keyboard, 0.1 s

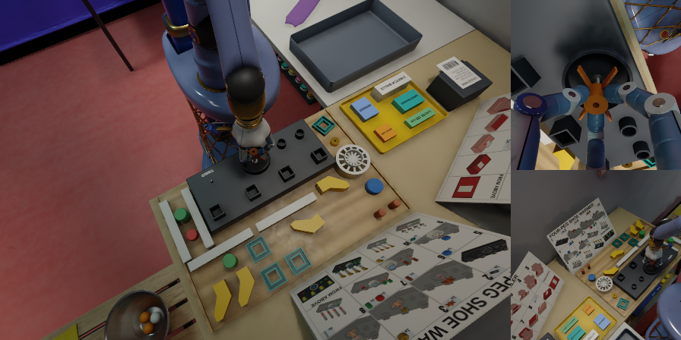R -43 613 319, -1 100 -4, 49 4 87, 17, tips 0 -16 146, 15 8 146, -15 8 146. Base. Camera 726, -6 92 40, 100 6 0

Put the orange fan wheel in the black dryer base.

> f2 x15
